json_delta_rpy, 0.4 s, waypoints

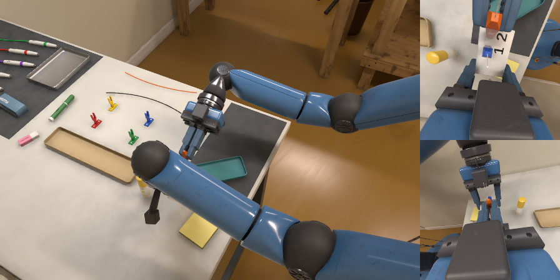R 697 -29 1017, 10 94 -33, 99 -10 0, 9. L 693 48 949, -3 -26 -97, -99 11 0, 59. Camera 457 409 1683, 24 -58 -78, -94 -34 -3

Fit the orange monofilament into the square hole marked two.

{"right": {"position": {"x": -0.7, "y": 0.3, "z": -14.6}, "rotation": {"roll": 0.0, "pitch": 0.1, "yaw": 0.0}, "grip": 0.00}, "left": {"position": {"x": 0.1, "y": 0.0, "z": 0.9}, "rotation": {"roll": -0.2, "pitch": 0.0, "yaw": 0.1}, "grip": 0.53}}
